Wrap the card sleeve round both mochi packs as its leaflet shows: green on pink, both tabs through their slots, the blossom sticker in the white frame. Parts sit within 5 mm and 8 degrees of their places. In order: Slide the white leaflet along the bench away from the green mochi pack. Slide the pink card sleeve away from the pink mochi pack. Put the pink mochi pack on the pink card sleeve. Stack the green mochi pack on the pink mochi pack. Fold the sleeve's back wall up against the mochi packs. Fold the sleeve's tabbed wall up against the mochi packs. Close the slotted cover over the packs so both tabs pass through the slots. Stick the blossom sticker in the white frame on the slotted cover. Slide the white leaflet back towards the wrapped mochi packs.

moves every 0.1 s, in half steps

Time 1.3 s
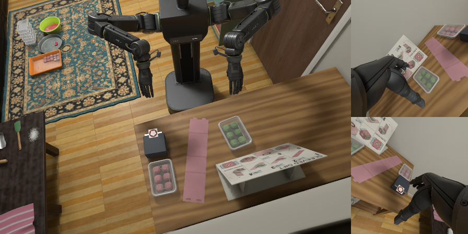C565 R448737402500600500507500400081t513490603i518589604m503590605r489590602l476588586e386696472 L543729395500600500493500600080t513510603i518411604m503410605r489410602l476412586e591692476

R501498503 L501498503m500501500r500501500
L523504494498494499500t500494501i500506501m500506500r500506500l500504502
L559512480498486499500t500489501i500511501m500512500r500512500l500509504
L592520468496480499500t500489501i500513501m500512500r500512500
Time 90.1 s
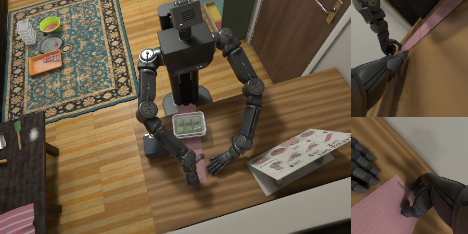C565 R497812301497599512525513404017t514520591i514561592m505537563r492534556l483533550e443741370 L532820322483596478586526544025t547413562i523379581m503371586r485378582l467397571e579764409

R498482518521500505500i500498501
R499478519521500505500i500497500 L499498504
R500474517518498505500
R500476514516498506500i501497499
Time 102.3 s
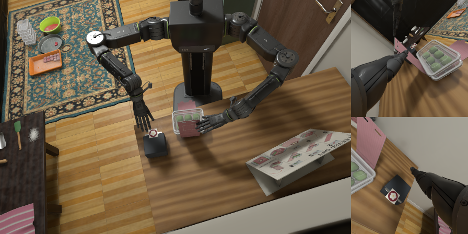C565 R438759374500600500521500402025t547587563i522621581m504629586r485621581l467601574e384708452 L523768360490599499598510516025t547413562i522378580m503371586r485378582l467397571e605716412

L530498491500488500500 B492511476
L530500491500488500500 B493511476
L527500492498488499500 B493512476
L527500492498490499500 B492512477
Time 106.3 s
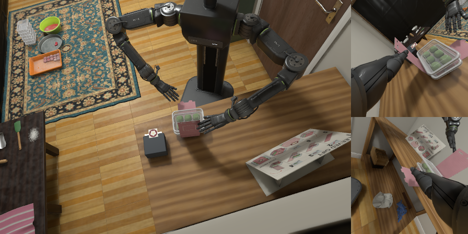C565 R462804432514599494580485442025t547587563i522621581m504629586r485621581l467601574e398724497 L525768360489599499598511517025t547413562i522379581m503371586r485378582l467397571e613715404

R551566542493456496500
R551566542493456496500
R551566542493456496500
R546560539493460496500 Li500501500
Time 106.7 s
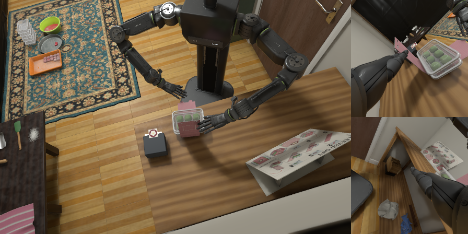C565 R471816439519598494592480466025t547587563i522621581m504629586r485621581l467601574e400733492 L525768360489599499598511517025t547413562i523379581m503371586r485378582l467397571e613715404

R533540527495472497500
hold
R504504505
R501500503 Li500500501
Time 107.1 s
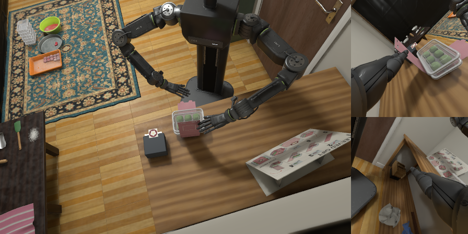C565 R474820442520598495594479475025t547587563i522621581m504629586r485621581l467601574e401738490 L525768360489599499598511517024t547413562i523380581m503371586r485378582l467397571e613715404

hold
Li500499500
hold
hold
R499500502 Li500500499
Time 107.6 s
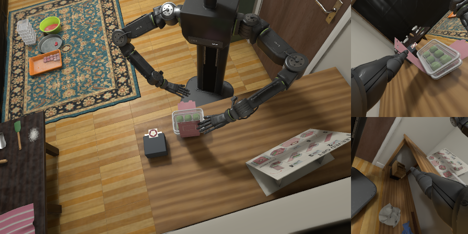C565 R474820442520598495594479475025t547587563i522621581m504629586r485621581l467601574e401738490 L525768360489599499598511517025t547413562i523379581m503371586r485378582l467397571e613715404

Li500499499
Li500500499
Li500501500
Li500501501
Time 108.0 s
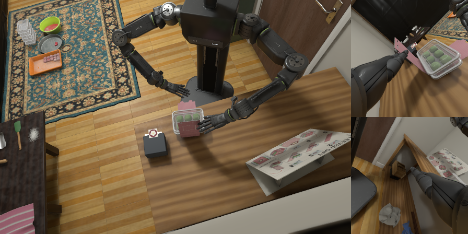C565 R474821442520598495594479475025t547587563i522621581m504629586r485621581l467601574e401738490 L525768360489599499598511517025t547413562i522380581m503371586r485378582l467397571e613715404

hold
R506514499
R512540496
R519556489
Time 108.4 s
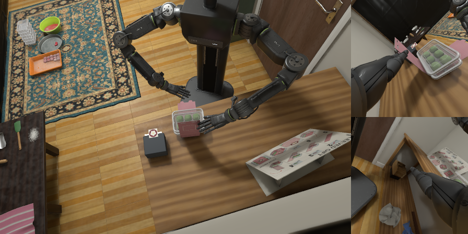C565 R475825441520598495594479475025t547587563i522621581m504629586r485621581l467601574e402740489 L525768360489599499598511517025t547413562i522379581m503371586r485378582l467397571e613715404

R520556482499502502500e523538462
R516540470
R511520459
R507504454
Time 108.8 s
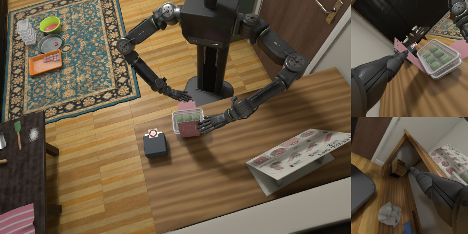C565 R478832435520598494594479474025t547587563i522621581m504629586r485621581l467601574e406746483 L525768360489599499598511517025t547413562i522379581m503371586r485378582l467397571e613715404

R504494459
R502486472501500503500
R502478489
R502472501501502503500
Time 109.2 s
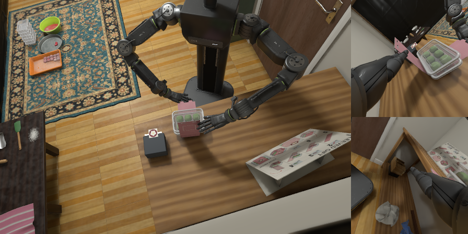C565 R478829430519598495595481474025t547587563i522621581m504629586r485621581l467601574e407746479 L525768360489599499598511517025t547413562i522379581m503371586r485378582l467397571e613715404

R500466507501502506500
R499460504501502506500
R502454501503502507500e492448476
R502452497502502508500l499502497
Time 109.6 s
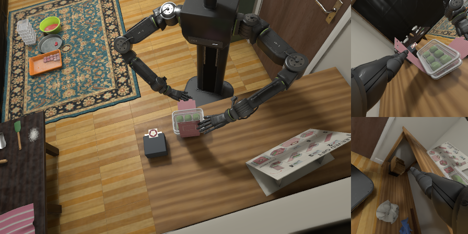C565 R478822431515599495595484472025t547587563i522621581m504629586r485621581l467601574e405739477 L525768360489599499598511517025t547413562i522379581m503371586r485378582l467397571e613715404

R503448492503504509500l499502496
R502448489503504509500e498450477
R503450485503504509500l499502496e499466487
R503452481503502509500l499502496e500480493
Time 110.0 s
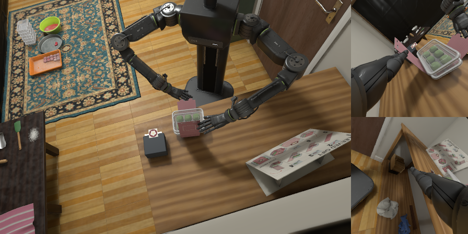C565 R478813428509600497595490470025t547587563i522621581m504629586r485621581l466602573e405729472 L525768360489599499598511517025t547413562i522379581m503371586r485378582l467397571e613715404

R505454475503504509500l500502495e505482486
R504458469503504509500
R505462465504504512500
R506466463502504511500l500501497
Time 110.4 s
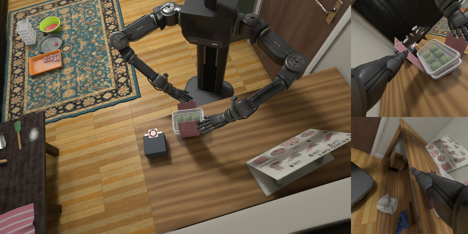C565 R478806422502600499594497467025t547587563i522621581m504629586r485621581l467603569e405725469 L525768360489599499598511517025t547413562i522379581m503371586r485378582l467397571e613715404

R508472460502504508500
R507480461502504504500 L494490506
R505486465l499501500 L482478512498504499500
R503492473 L476474525
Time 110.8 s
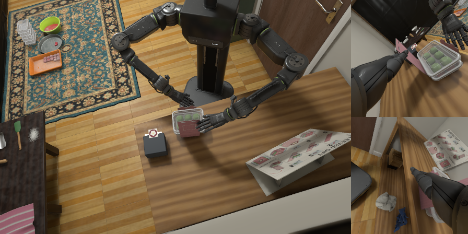C565 R479803415500600501594501465025t547587563i522621581m504629586r485621581l467604569e408723464 L523766361490599498598510516025t547413562i522380581m503371586r485378582l467397571e612714404

Rl499500501 L479484541
L488496554501502498500
L493506560501500498500
Rl498500501 L495512562
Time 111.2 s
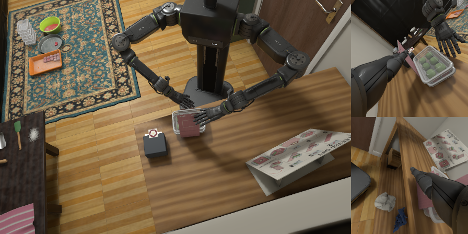C565 R479802414500600500594500465025t547587563i522621581m504629586r485621581l467604570e409723463 L521765370491600498598509515025t547413562i522379581m503371586r485378582l467397571e613712404

L494518559499498497500
L492522558e505494503
Rl498499501 L494526556502500497500i501500500e502494501
L493530553502500497500
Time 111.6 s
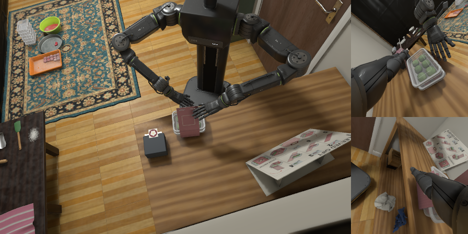C565 R479802414500600500594500465025t547587563i522621581m504629586r485621581l467604571e409723463 L520769380492600499598508516025t547413562i522379581m503371586r485378582l467397571e615711405

L493536550
L493540546501498496500
L494544542
L494548537
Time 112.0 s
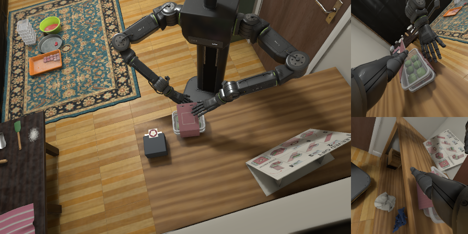C565 R479802414500600500594500466025t547587563i522621581m504629586r485621581l467603571e409723463 L518777387494600499598506517025t547413562i522379581m503371586r485378582l467397571e614713405

L494552534501498498500
L495542525i501501501
L497524515
hold
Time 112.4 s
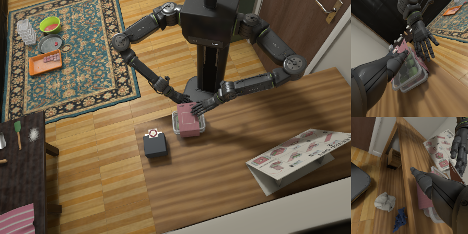C565 R479802414500600500594500466025t547587563i522621581m504629586r485621581l467603571e409723463 L518784391495600499598505518024t547413562i523380582m503371586r485378582l467397571e613717404

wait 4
L499500502
hold
hold
hold
L491510506501496496500i500500499
L485520512500492493500
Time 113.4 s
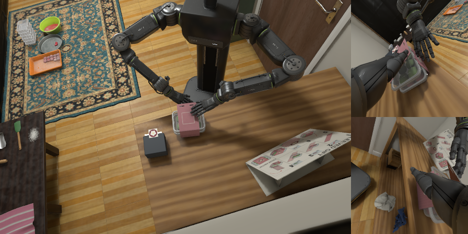C565 R479802414500600500594500465025t547587563i522621581m504629586r485621581l466603572e409723463 L517785392496600499598504519024t547413562i523380581m503371586r485378582l467397571e612717404

R498500506 L484526513
R498500511l499500501 L492522512i499500501
R499500512 L497520508i499500500
R501498510 L501518506
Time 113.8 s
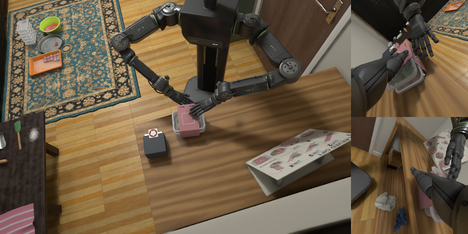C565 R479803415500600500594500465025t547587563i522621581m504629586r485621581l466603572e408723464 L515789393498600499598502522025t547413562i522380581m503371585r485378582l467397571e609720402

Rl499500500 L501514503m501500500e491502496
Rl500501499 L501512503
Li500500501
R503500499 L501502503501500498500m501501501
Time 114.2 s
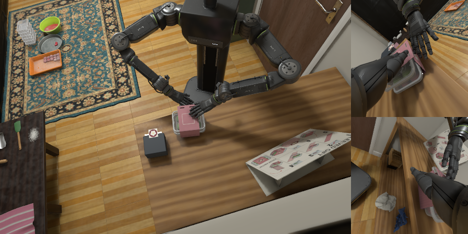C565 R479803416500600500594500465025t547587563i522621581m504629586r485621581l466603572e408723464 L515791393498600499598502521025t547413562i522380581m503370585r485378582l467397571e609721402

R503498499 Li501500500
R502498497 L502500501
hold
R501500496
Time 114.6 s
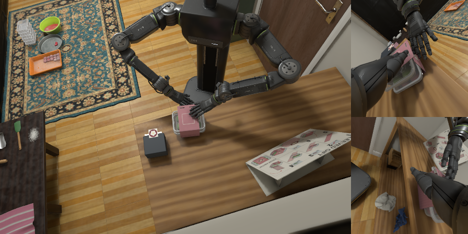C565 R479803415500600500594500465025t547587563i522621581m504629586r485621581l467603572e408723464 L515791393498600500598502522025t547413562i523380581m504370584r485378582l467397571e609720402

R501500496 Lm501502502
hold
R501498498l499500499 L499500502
R502498497l499500499 Lm500502503
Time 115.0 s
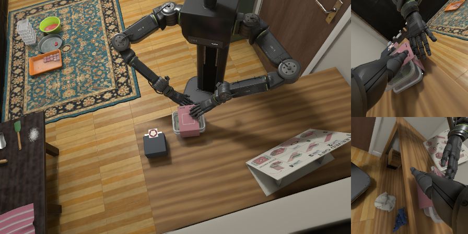C565 R479803414500600500594500465025t547587563i522621581m504629586r485621581l467603572e408723464 L515791393498600500598502522024t547413562i523380581m504371585r485378582l467397571e608720402

R501498498 L500504500
Rl498501497 L502508501
R501500503l497501497 L502510501
R499500504l497501497 L500508500m500501501
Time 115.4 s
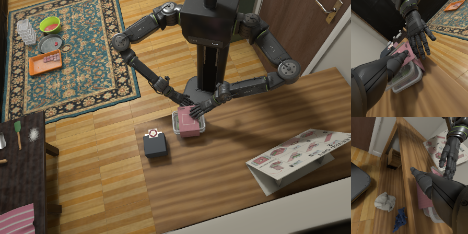C565 R479802414500600500594500466025t547587563i522621581m504629586r485621581l467602573e409723463 L515792393498600500598502522025t547413562i523380581m504371586r485378582l467397571e608721402

Rl497501496 L500506500
R501500503l498502496
Rl499503495 Lm500501501
Rl499503494
Rl499504493 Lm500502502
Rl499504493
Rl498504492 L501504503
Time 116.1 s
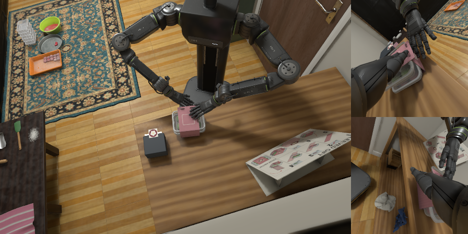C565 R479803414500600500594500465025t547587563i522621581m504629586r485621581l467604571e408723464 L515793393498600500598502522025t547413562i523380581m504371585r485378582l467397571e608721402

Rl498504492 L501508503m499502503
Rl498503492 L501508503m499503503
Rl498503493 L499508502
Rl498502493 L499508502m500503504
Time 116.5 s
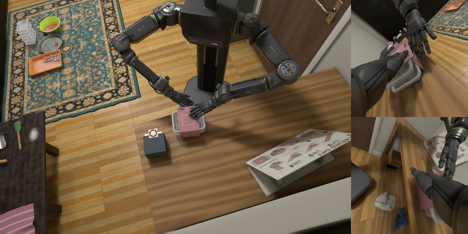C565 R479803415500600501594500465025t547587563i522621581m504629586r485621581l466606566e408723464 L515793393497600499598503522026t547413562i523380581m502369582r485378581l467397571e608722402

Rl498502494 Li500499500m501505506
Rl499501496 Li500499500m502505506r500501501
Rl499501498 Li500501501
Rl499501500 Li500501501m504507508r501501502
